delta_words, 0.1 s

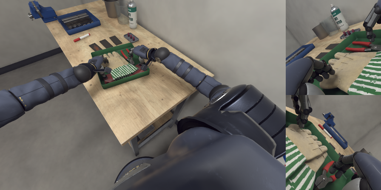R -45 490 597, -27 88 39, -70 -45 55, 55, tips 15 12 124, 24 82 125, 6 82 126, -10 40 66, -22 39 60. L -211 488 514, 12 92 38, 4 38 -92, 81, tips 16 1 124, 21 -95 126, 4 -95 125, -12 -96 121, -28 -95 107. Camera 525, 0 82 57, 100 0 0

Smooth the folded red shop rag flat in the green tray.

R down 2 open 3t500497500i500500500m500500500r500500500l500500500 L left 9 down 1 away 4 tipaway 0 open 2t497501500i500500500m500500500r500500500l500499500
